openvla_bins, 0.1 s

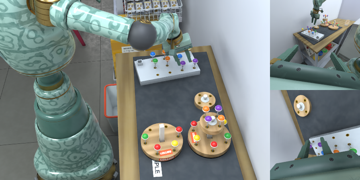R 208 -125 1410, 38 62 68, -92 29 25, 36. L -222 -401 1613, 73 66 -19, -68 68 -28, 110. Base. Camera 1095, -6 -68 -73

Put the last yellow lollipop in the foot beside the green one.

131 114 140 129 123 122 84 128 128 128 128 128 128 255 128 128 128
